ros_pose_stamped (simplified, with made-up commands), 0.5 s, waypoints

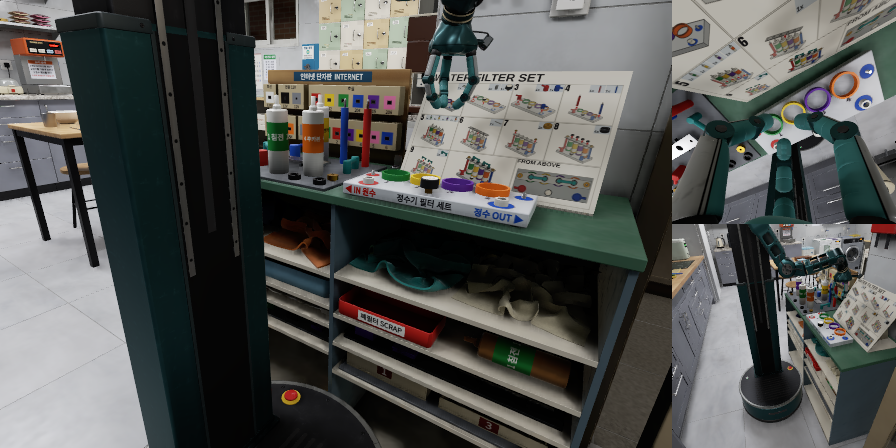R 133 476 959, 0 1 -100, 49 -87 -1, 29, tips 0 -23 152, 20 12 153, -20 11 152. Base. Camera 399 -348 983, -51 78 -35, 83 56 2
pose: {position: {x: 0.1332, y: 0.4764, z: 0.9591}, orientation: {x: -0.968, y: -0.250, z: 0.000, w: 0.003}}
gripper: {position: 0.0293}
thumb: {thumb_x: 0.0000, thumb_y: -0.0234, thumb_z: 0.1523}
index: {index_x: 0.0199, index_y: 0.0115, index_z: 0.1527}
middle: {middle_x: -0.0195, middle_y: 0.0113, middle_z: 0.1524}
base: {forward: 0.0000, left: 0.0000, turn_left: 0.000}

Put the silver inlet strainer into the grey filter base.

pose: {position: {x: 0.1301, y: 0.4765, z: 0.9598}, orientation: {x: -0.968, y: -0.251, z: -0.002, w: 0.002}}
gripper: {position: 0.0296}
thumb: {thumb_x: 0.0000, thumb_y: -0.0236, thumb_z: 0.1524}
index: {index_x: 0.0204, index_y: 0.0115, index_z: 0.1528}
middle: {middle_x: -0.0200, middle_y: 0.0112, middle_z: 0.1525}
base: {forward: -0.1045, left: 0.0000, turn_left: 0.000}
